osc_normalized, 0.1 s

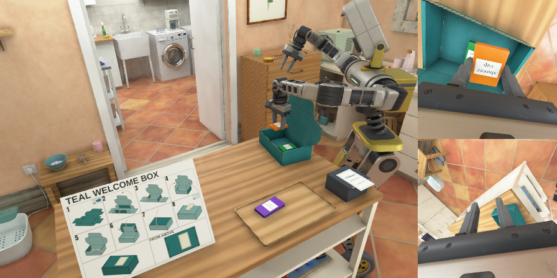R 393 -268 324, 44 7 -90, -90 0 -44, 32. L 465 67 142, -1 0 -100, 49 -87 -1, 53. Base. Camera 681 1349 800, 9 -86 -49, -100 -7 -6

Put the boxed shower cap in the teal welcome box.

[0.000, 0.000, 0.000, 0.000, 0.000, 0.000, 0.42, 0.012, -0.039, -0.109, -0.001, -0.002, -0.025, 0.14, 0.000, 0.000, 0.000]
